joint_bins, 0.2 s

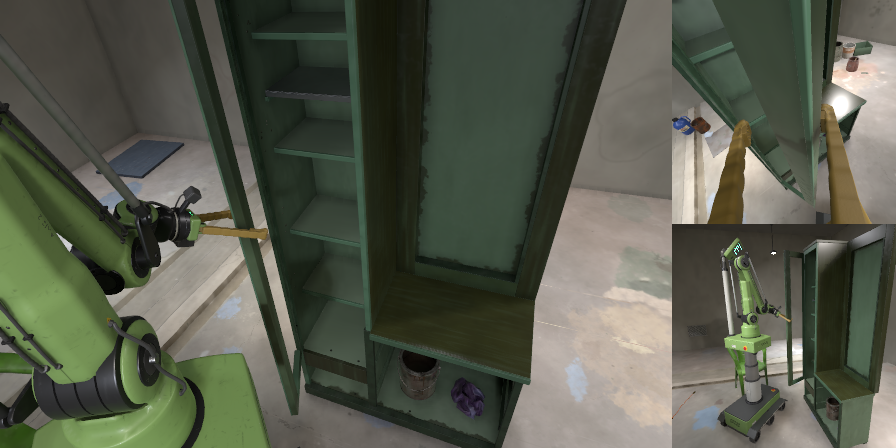R joints 17 -3 157 -57 59 73, 359 -287 1076, 27 -84 -48, -95 -31 0, 96. Torso joints 300. Camera -437 -227 1639, 75 -25 -61, -38 -92 -9

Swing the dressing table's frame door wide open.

105 131 128 122 146 141 255 128
